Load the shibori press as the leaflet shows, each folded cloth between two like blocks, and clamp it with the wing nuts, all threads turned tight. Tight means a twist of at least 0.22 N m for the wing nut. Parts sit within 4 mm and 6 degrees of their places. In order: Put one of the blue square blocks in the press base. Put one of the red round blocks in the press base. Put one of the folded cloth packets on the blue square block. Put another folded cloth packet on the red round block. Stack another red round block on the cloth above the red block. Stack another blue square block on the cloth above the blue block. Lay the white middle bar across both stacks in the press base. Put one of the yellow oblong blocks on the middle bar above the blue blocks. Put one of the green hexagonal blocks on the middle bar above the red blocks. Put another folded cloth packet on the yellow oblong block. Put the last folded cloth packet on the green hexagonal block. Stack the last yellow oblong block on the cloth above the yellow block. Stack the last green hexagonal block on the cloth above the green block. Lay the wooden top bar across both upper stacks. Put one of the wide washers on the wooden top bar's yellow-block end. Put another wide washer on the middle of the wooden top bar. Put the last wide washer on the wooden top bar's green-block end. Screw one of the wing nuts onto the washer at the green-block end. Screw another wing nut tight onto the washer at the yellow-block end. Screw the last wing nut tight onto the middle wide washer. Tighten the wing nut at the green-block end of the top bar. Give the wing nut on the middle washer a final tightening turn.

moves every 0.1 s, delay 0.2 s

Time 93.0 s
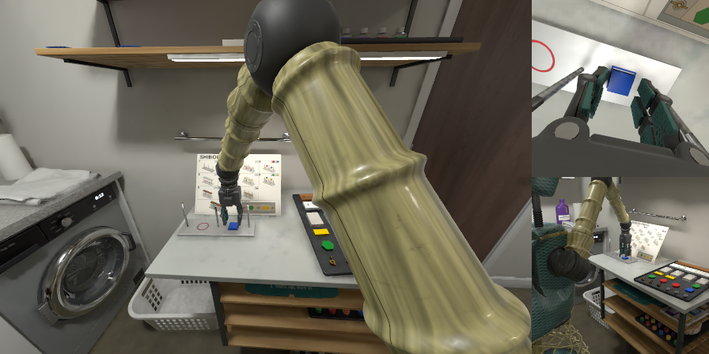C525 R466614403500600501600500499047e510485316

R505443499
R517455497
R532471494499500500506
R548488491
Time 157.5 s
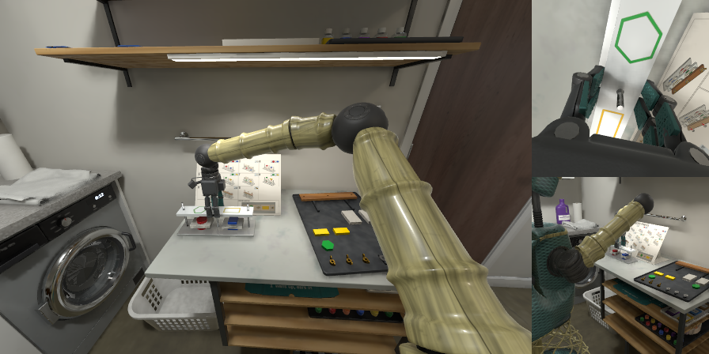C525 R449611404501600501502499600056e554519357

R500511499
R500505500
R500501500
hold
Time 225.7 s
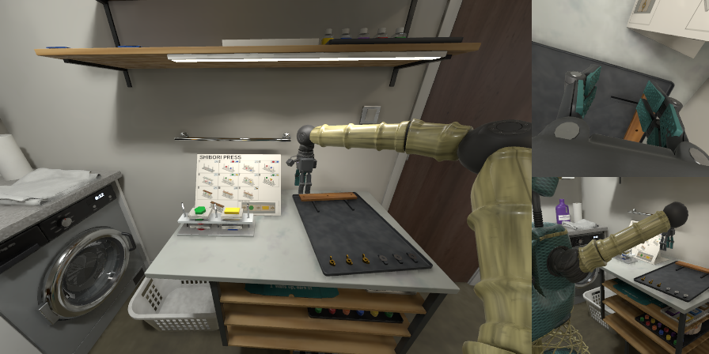C525 R548597435499600500493500600066e622528340

R548515538500499499500e500519510
R548515538e497518510
R546517537501499500500e494519513
R540519533e493519513
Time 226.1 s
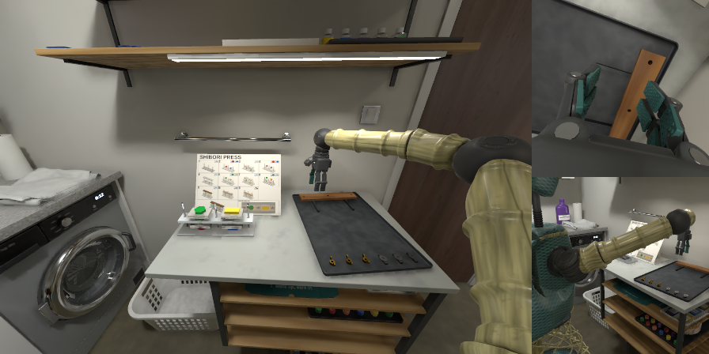C525 R570604451500600500491500600066e622536344

R528520524e494516511
R514518514e496512507
R504510506
R500502501501500499500
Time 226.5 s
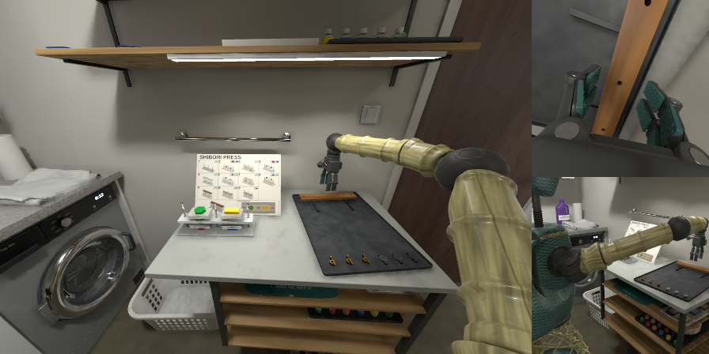C525 R586612463499600500490500599066e620544349

hold
hold
hold
hold
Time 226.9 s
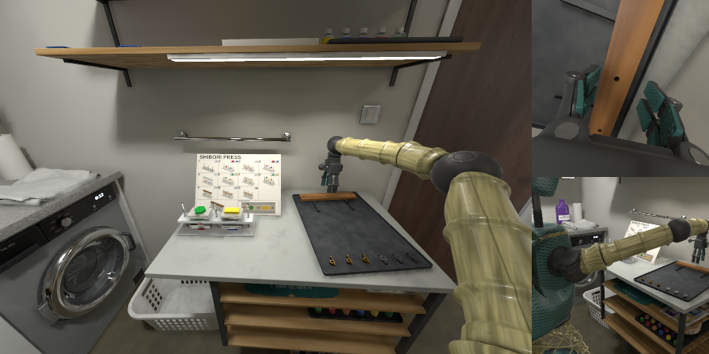C525 R587614464500600501490500599066e620544349

R498499500
R497499500
hold
hold
hold
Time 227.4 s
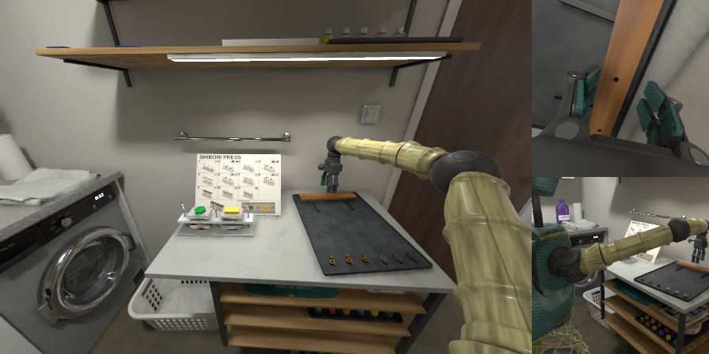C525 R586614464500600501490499599066e620544349

R500509496500501499500
R501518494
R501522495500501500500
R501521498500501500500
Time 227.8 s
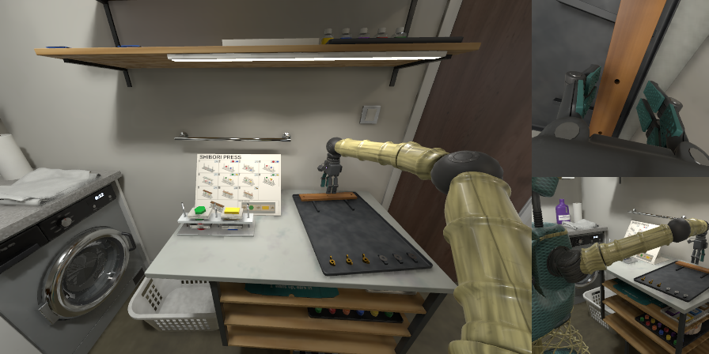C525 R586618463501600501491500600066e621544349

R500517499
R499512499
R500506499
hold
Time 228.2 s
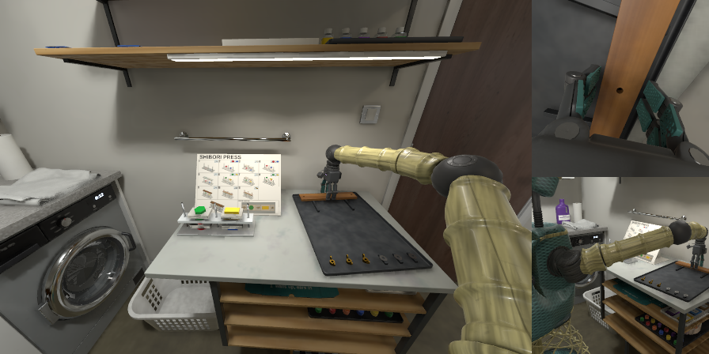C525 R586625462501600500491500600066e621547349

hold
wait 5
R500499499500500500478
hold
hold
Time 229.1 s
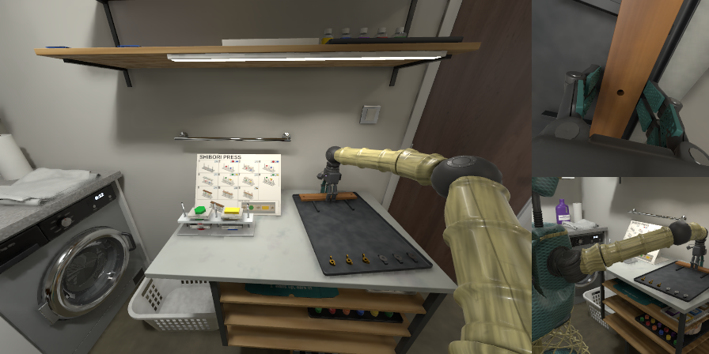C525 R587626462501600501491500600066e621547349

hold
hold
hold
R498487498e503498497
R496474493
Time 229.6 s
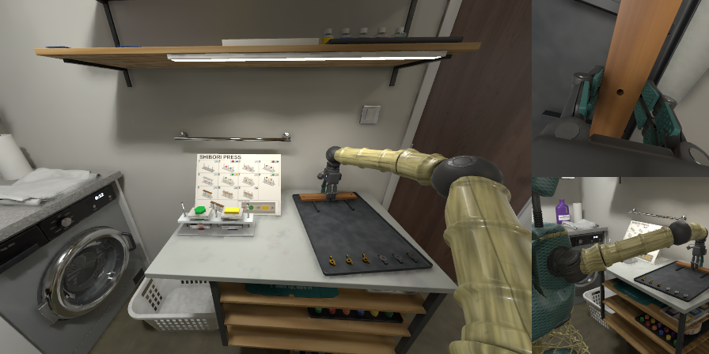C525 R587626462501600500491500600055e622547349

R490462480
R482458466
R476461456e521477474
R473468451499501500500e522482474
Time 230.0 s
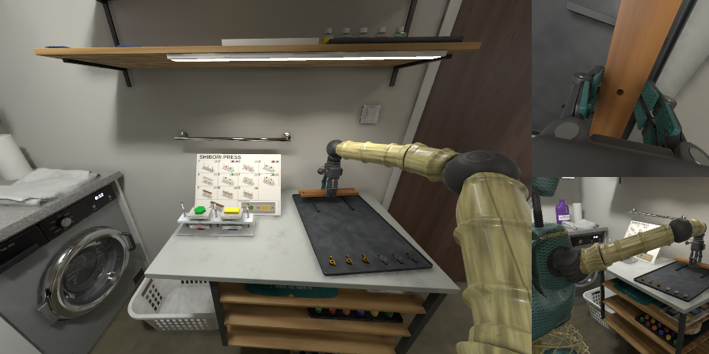C525 R583612454501600501491499600055e626539343

R468473450
R464473451499501500500
R458475454499501500500
R454477457499502500500e499484491
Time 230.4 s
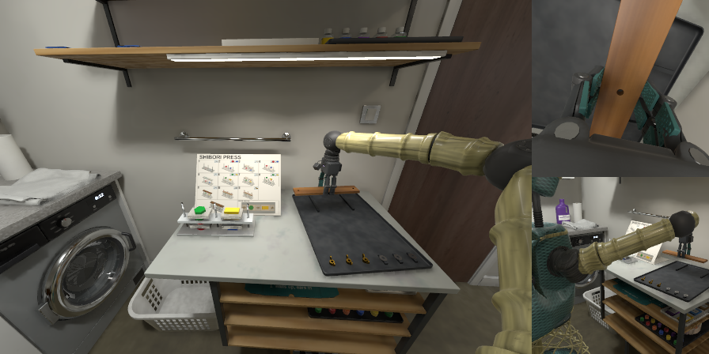C525 R570600434501600502493498600055e634531332

R451481463e492486498
R447484467499501501500e485483502
R441486471499501501500e477481507
R439488476499502500500e471482511
